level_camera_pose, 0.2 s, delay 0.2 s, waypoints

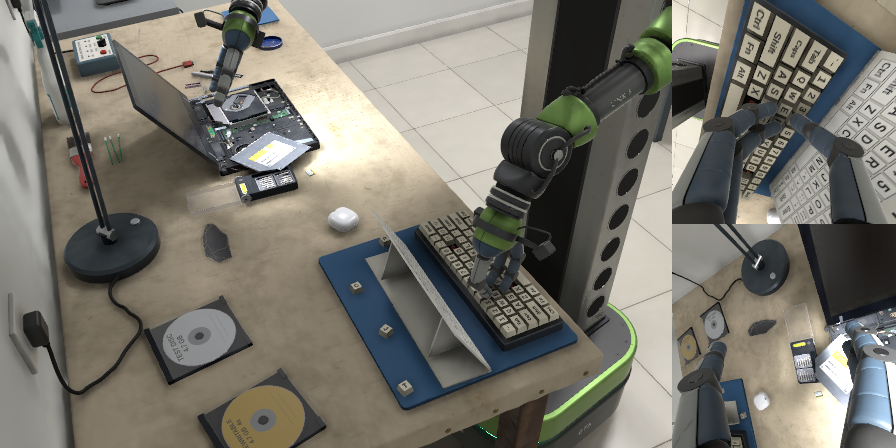R -264 602 1117, -42 83 -38, -18 33 93, 126, tips 0 -75 146, 12 74 147, -12 74 147. L 191 765 738, 0 100 0, -73 0 -69, 11, tips 0 15 146, 12 -16 147, -12 -10 146. Base. Camera 824, -5 64 76, 100 7 0
R434650529458583462482533593126t500500500i500500500m500500500 L548691435500600500427500431011t500500500i500500500m500500500 B500500500

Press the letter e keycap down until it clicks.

L548691434501600500428500430020t500504500i500497500m500492501
